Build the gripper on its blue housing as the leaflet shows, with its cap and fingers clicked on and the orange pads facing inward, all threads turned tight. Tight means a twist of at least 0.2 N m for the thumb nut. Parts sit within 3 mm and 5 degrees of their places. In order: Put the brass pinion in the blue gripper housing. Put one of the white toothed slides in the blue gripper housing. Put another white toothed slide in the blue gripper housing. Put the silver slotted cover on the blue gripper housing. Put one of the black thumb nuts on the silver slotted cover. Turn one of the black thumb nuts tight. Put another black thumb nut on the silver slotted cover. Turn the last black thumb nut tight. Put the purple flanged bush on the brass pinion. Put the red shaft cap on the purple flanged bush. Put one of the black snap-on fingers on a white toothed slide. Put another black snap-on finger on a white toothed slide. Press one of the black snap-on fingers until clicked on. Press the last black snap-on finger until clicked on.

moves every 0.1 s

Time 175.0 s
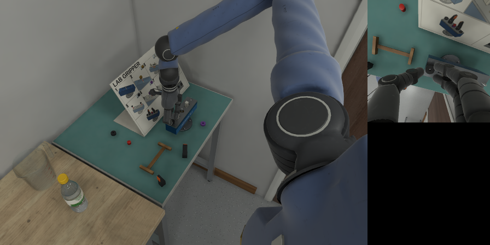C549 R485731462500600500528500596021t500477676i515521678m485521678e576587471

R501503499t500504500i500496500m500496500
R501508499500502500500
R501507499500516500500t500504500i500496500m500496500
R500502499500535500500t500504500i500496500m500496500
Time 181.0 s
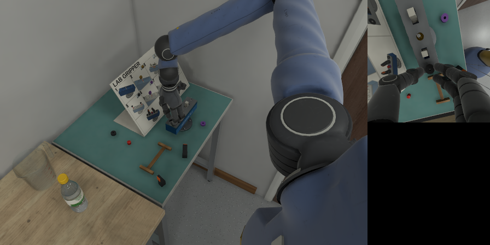C549 R485732463500600500563499423020t500478677i515521678m485521678e578592471

R500497498500452501500e497497500
R501499498499452500500
R502499498500453500500
R501499498500453500500e498497501
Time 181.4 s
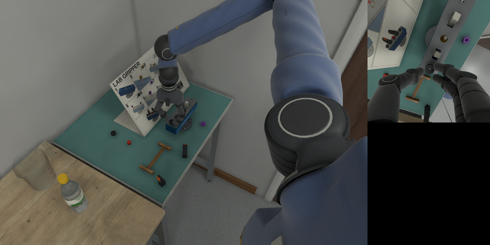C549 R485731462500600500600500492020t500478677i515521678m485521678e577589471

R501499497500453500500
R500498498499452500500
R502499498500451500500e497499500
R502498498500452501500
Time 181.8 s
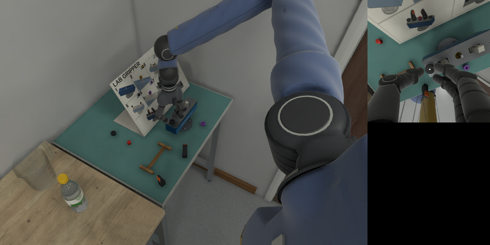C549 R485731462501600499585500552020t500478677i515521678m485521678e577588471

R502498498500453501500
R502498498500454500500e497498500
R501498498500468500500
R502499498499487500500
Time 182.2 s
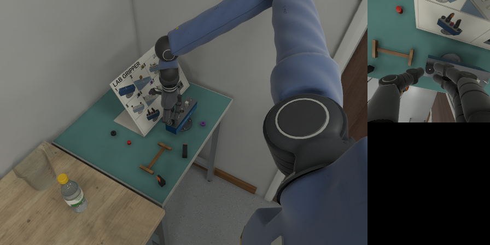C549 R485731462500600500531500595020t500478677i515521678m485521678e577587471

R501498499
hold
hold
hold
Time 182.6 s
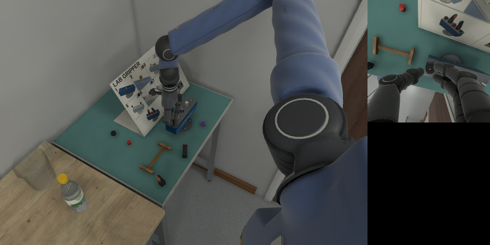C549 R485731462500600499529501596020t500478677i515521678m485521678e577587471

R501504499t500505500i500495500m500495500
R501510499501503500500
R501508499501520500500t500505500i500495500m500495500
R500502499500538500500t500505500i500495500m500495500
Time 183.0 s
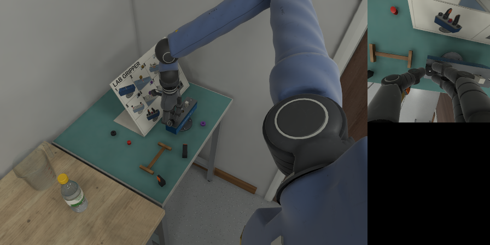C549 R485734462500600500547500588012t500482677i515516678m485517678e575587471

R500499499500546500500t500499500i500495500m500499500e500506500
R500500500500548500500t500499500i500494500
R501500500500549500500i500493499m500500499
R500500499500549500500i500493499e500505501
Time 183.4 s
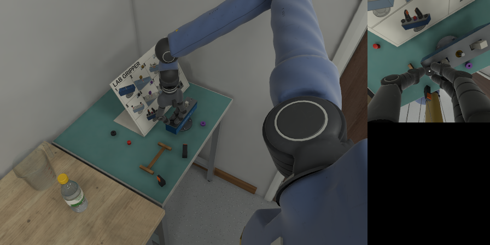C549 R485734462500600499593500537012t500480677i515513679m485517678e576589471

R500500499501549500500t500501500i500496499m500499500
R500500499501548500500t500505498i500496498m500497499
R501500498500548500500t500506498i500495498m500494499e500505500
R500499498500549500500i500496498
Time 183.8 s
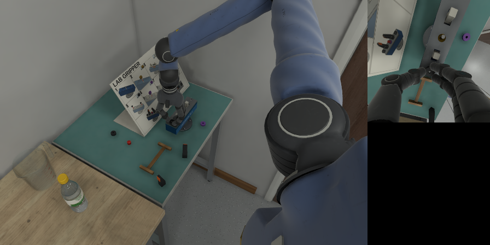C549 R485734463500600500594500467010t500482676i515512678m485517678e576590471

R500499498500548500500
R500500498500549501500m500495498e501506500
R500500498500548501500i500495498
R500499499500549500500i500496499
